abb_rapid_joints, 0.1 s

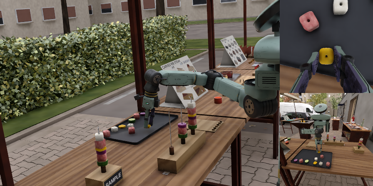R joints 42 97 -77 102 -90 94 51, 761 92 869, 21 4 -98, 17 -99 0, 30. Torso joints 562. Base. Camera -79 1475 1437, 52 -82 -24, -86 -51 -9
MoveAbsJ [41.8,97.0,-76.7,102.0,-89.6,93.7,51.1], vmax, fine, tool0;
g_MoveTo 29.9;
Set_torso [561.5];
Set_base [0.0,0.0,0.0];

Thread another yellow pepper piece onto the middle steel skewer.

MoveAbsJ [40.8,100.8,-72.8,102.6,-85.3,96.9,54.1], vmax, fine, tool0;
g_MoveTo 0.3;
Set_base [-0.2,0.1,0.0];
